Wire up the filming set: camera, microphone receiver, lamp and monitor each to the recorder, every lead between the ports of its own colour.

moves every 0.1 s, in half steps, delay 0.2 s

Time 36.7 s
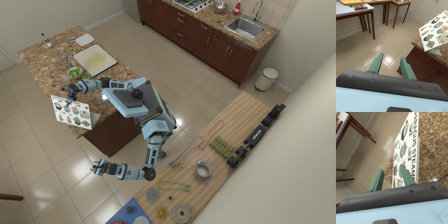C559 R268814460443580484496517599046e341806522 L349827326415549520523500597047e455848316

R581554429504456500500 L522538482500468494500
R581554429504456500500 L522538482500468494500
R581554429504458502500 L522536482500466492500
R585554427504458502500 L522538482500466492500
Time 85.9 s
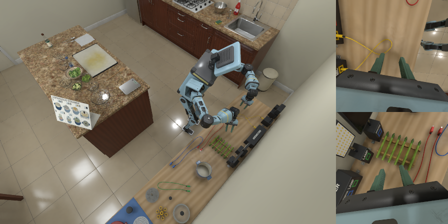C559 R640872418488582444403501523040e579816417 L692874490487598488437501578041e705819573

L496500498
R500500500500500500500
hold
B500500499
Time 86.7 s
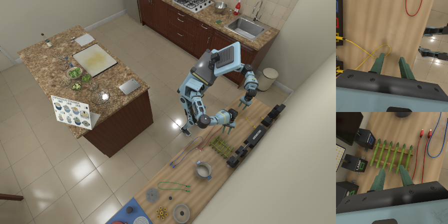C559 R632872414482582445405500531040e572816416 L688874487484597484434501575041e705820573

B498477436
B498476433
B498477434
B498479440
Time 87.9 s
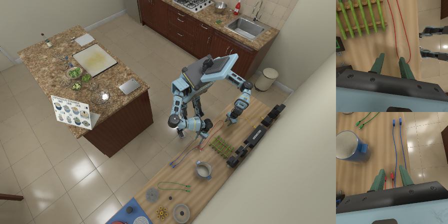C559 R562872393463582456424500565040e507816417 L641873439479597491467501594041e689820513

B507478433
B507478432
B506479437
B505482447
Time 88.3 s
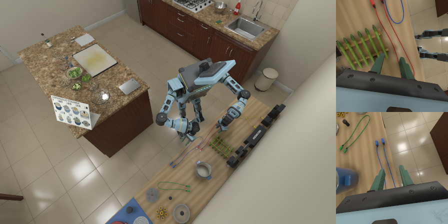C559 R523873390455582465439500579040e473816426 L610874419478598496487501599041e672820479

B504487461
B502493478
hold
hold
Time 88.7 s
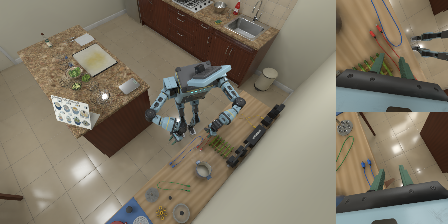C559 R500873392451582471449500586040e456816434 L590874410478598499499501600041e659820463

hold
hold
hold
R502502496 L494506490500488506500
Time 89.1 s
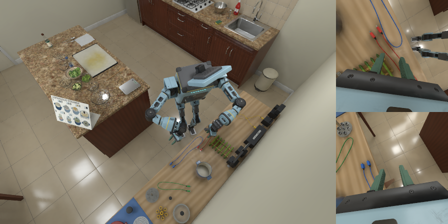C559 R501872393451582471449500586040e456816434 L591874410478598499499501600041e660820463

R504502492 L490514480500476514500
R504504490 L484522470498464520500
R504504490500502500500 L480524464496458524500
R504504490 L478524460494454526500
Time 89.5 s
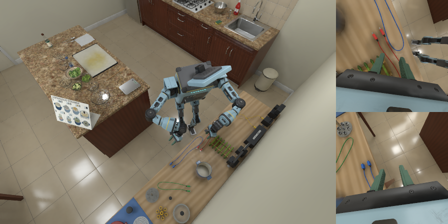C559 R501873391451582471449500586040e457816434 L589875407472596496487501599041e660822463

R502504490 L478524460492454526500
R502504490 L480524458490454524500
R502504490 L480526458488454524500
R504502490 L482534456484454522500
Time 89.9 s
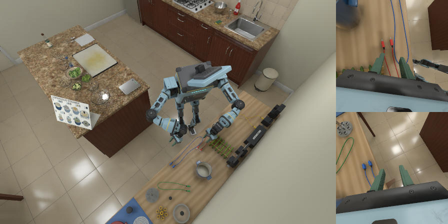C559 R502874389450582471450500587040e458816433 L584881399459589479455500589041e661829465

R504504490500502500500 L482544456484456518500
R504504490 L484556464488468514500
R504504490 L490562476494484508500
R504504490 L494556486498494502500
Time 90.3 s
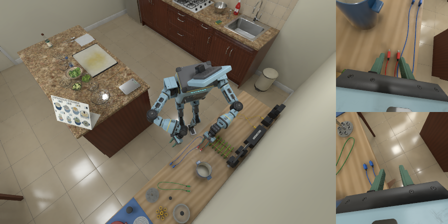C559 R503875387450582472451500587040e460817432 L580891389458579455427500569041e659839467

R502504490 L496542490498498500500
R502504490 L498524496
R502504492500502500500 L500510500
R502502494
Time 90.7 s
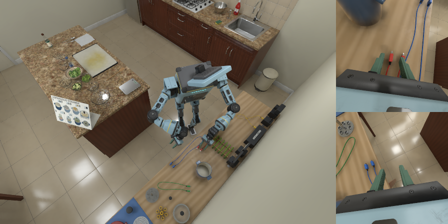C559 R503876385450582472451500587040e461817431 L579900387458578453426500567041e655845467

hold
hold
hold
L498500498502500502469
L494504496504498504500
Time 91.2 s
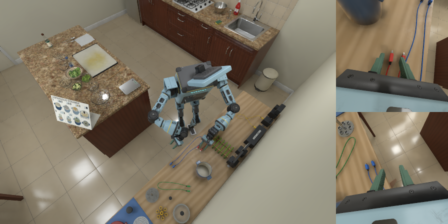C559 R504876384450582472452500587040e462817431 L579900387458578453426500567041e655845467

L490506494506498506500
L490506494506498506500
L492506494504498506500
L492508496504498506500
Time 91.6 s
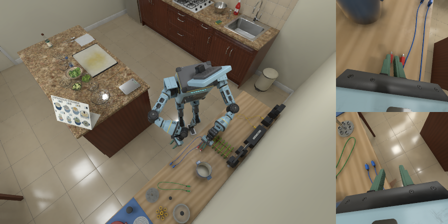C559 R504876384450582472452500587040e462817431 L578901386456578455425495566010e654845467

L494508498
L498508498
L500510500502500500500
L500512500
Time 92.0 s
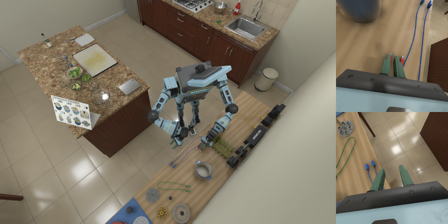C559 R504876384450582472452500587040e462817431 L577903385454577456424492565010e652846466

L500510500
L500510500
L500500500
hold
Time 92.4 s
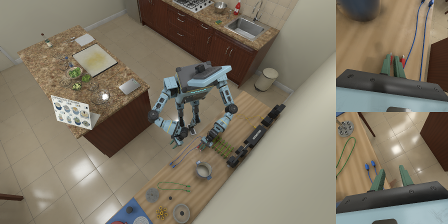C559 R504876384450582472452500587040e462817431 L577904385454577457424491565010e651847466

hold
hold
L500500500
hold
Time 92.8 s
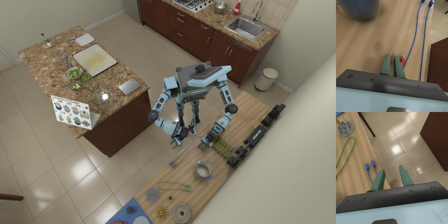C559 R504876384450582472452500587040e462817431 L577904385454578457424491565010e651847466

L504500498498500500500
L510500492498500498500
L512502490496500494500
L512504490492500490500
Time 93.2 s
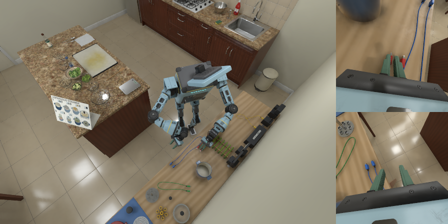C559 R504876384450582472452500587040e462817431 L578904384454577456424492565010e651847467

L510506490490500490500
L510506490
L508508492
L506508494
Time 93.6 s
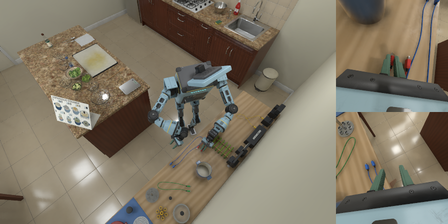C559 R504876384450582472452500587040e462817431 L580905382459578452424500565010e651847466

L504504498
L502500506
L500498508
L500498504
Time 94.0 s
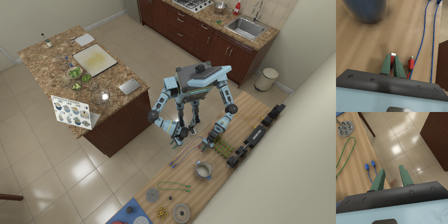C559 R504876384450582472452500587040e462817431 L581906381459578452424500565010e651847466

hold
hold
hold
hold
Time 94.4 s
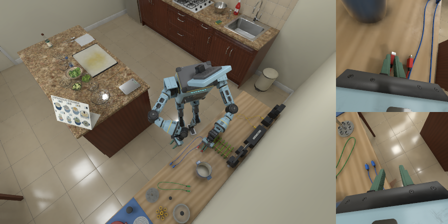C559 R504876384450582472452500587040e462817431 L581906382459578452424500565010e652847467

hold
L500500500500500500523
hold
hold
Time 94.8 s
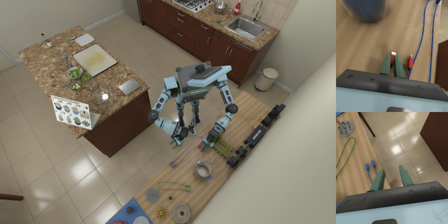C559 R504876384450582472452500587040e462817431 L581906382459578452424500565010e652847467

hold
L500502500
L500506500
L500510500
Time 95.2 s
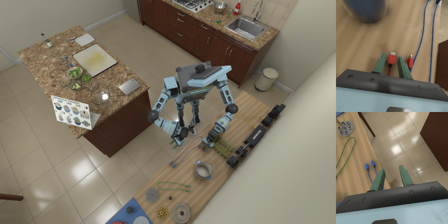C559 R504876384450582472452500587040e462817431 L581906382459578452424500565033e652847467

L498512500
L498510500
L500508500
L500508500
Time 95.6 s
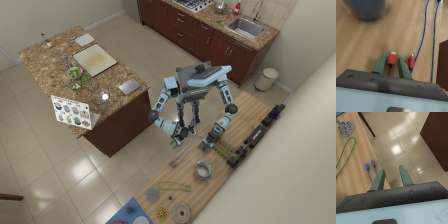C559 R504876384450582472452500587040e462817431 L581908382459578452424500565033e651848467

L500510500
L500508500
L500508500
L500510500
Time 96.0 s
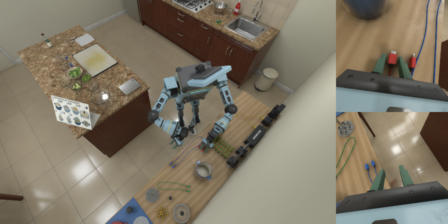C559 R504876384450582472452500587040e462817431 L581910382459578452424500565033e650849467

L500500500
hold
hold
hold
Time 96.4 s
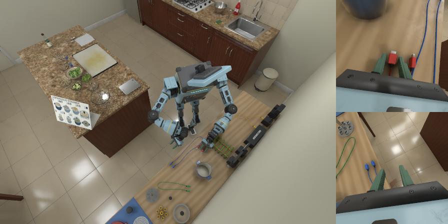C559 R504876384450582472452500587040e462817431 L581910382459578452424500565033e650849467

hold
hold
L500500500500500500467
hold
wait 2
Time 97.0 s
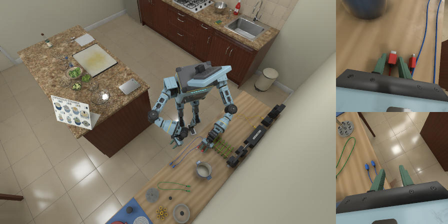C559 R504876384450582472452500587040e462817431 L581910382459578452424500565025e650849467

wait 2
L500482500
L502462502
L516442510500498500500
R504500500 L534436520500496500500
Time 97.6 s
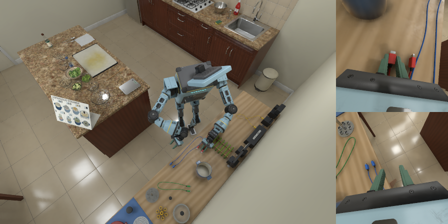C559 R504876384450582472452500587040e462817431 L581908382459578452424500565020e651848467

R528504504500496500500 L554440535500494500500
R556510507500492500500 L570446547500492500500
R582516509500486500500 L581452553500492500500
R598518509500484500500 L585454553502492500500e583472553
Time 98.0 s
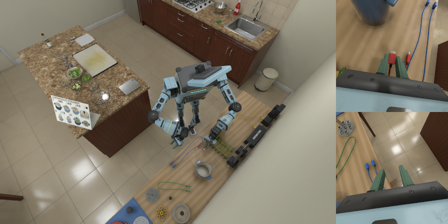C559 R507877384450582471450500587040e466818429 L589894388461578450422500562020e666842472

R606520511500484500500 L585456555502490500500e579470557
R608520513500482500500 L585456555500490500500e575470563
R606520513500482500500 L585458555500490500500e569472569
R606520511500482500500 L585456555500490500500e563468573
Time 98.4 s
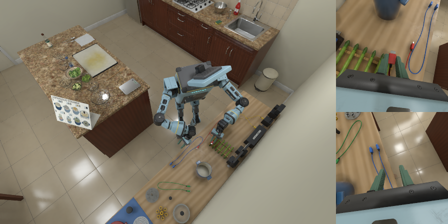C559 R525880386453582467442500581040e478821425 L605885398464578448418500557020e679837481

R604522511500484500500 L583458555502492500500
R600524511500484500500 L581460553502492500500
R592530511500486500500 L566466543500494500500
R582538509498490500500 L544476528500494500500
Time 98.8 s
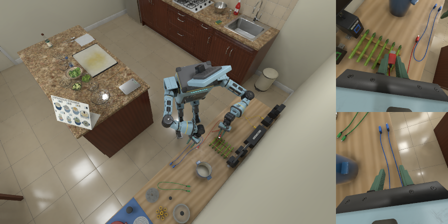C559 R548884389458582461432499573040e496824422 L623876410468578446414500551020e693831496

R564548507498494498500 L522488514
R548554504500496498500
R532550504
R522536504
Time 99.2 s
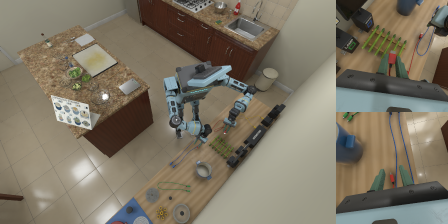C559 R566892391461582458427500568040e512829423 L634871417470578445412500548020e699827507

R512520502
R506508500
hold
hold
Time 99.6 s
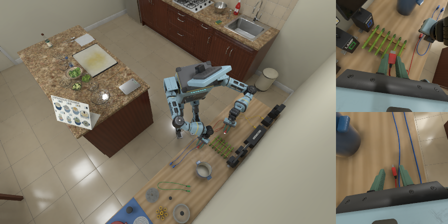C559 R571900392461582458426500567040e518834425 L634871417470578445412500548020e699827507

hold
R496502500502498504470
R490502502506496508500
R488502504510496512500
R490504502508498508500
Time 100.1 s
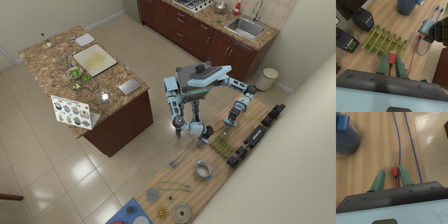C559 R571901392460582458425498566027e519834426 L634871417470578445412500548020e699827507

R496508502
R500510500
R500510500
R500508500
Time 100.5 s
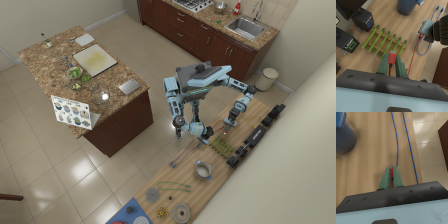C559 R569902392457582461425492565009e519834426 L634871417470578445412500548020e699827507

R500508500
R500510500
R500510500
R500510500
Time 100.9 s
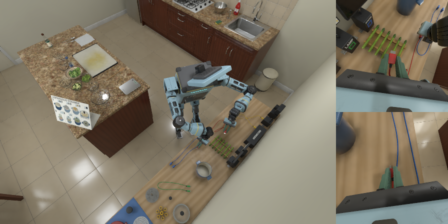C559 R569904392457582461425492565009e520835426 L634871417470578445412500548020e699827507

R500500500
hold
hold
hold
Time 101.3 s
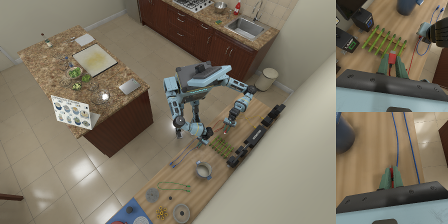C559 R569904392457581461425492565009e520836426 L634871417470578445412500548020e699827507

hold
hold
R500502500
R500504498
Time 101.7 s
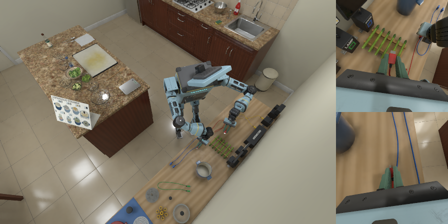C559 R569904392457582461425492565009e520836426 L634871417470578445412500548020e699827507

R506504494
R510504490498500498500
R512506488494500492500
R512508490490500488500
